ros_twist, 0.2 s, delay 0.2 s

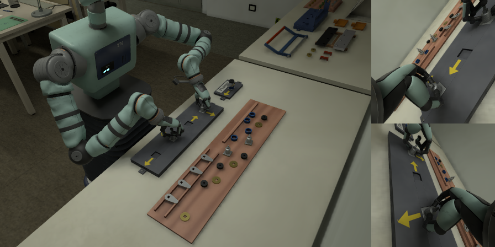R 439 -51 19, 3 0 -100, 79 61 2, 9, tips 15 23 91, 15 52 92, 6 38 53. L 439 162 21, 2 -1 -100, -97 22 -2, 9, tips 15 -23 90, 15 -52 92, 5 -37 53. Base. Camera 991 -681 795, -47 60 -65, 81 58 -5

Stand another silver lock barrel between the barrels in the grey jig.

right_twist: {linear: {x: 0.000, y: 0.000, z: 0.000}, angular: {x: 0.00, y: 0.00, z: 0.00}}
right_gripper: {position: 0.015}
right_thumb: {thumb_x: 0.000, thumb_y: 0.000, thumb_z: 0.000}
right_index: {index_x: -0.003, index_y: 0.010, index_z: 0.000}
right_middle: {middle_x: 0.000, middle_y: 0.003, middle_z: 0.014}
left_twist: {linear: {x: 0.000, y: 0.000, z: 0.000}, angular: {x: 0.00, y: 0.00, z: 0.00}}
left_gripper: {position: 0.016}
left_thumb: {thumb_x: -0.003, thumb_y: -0.002, thumb_z: 0.000}
left_index: {index_x: -0.003, index_y: -0.011, index_z: 0.000}
left_middle: {middle_x: 0.000, middle_y: 0.005, middle_z: 0.025}
cmd_vel: {linear: {x: 0.000, y: 0.000}, angular: {z: 0.00}}
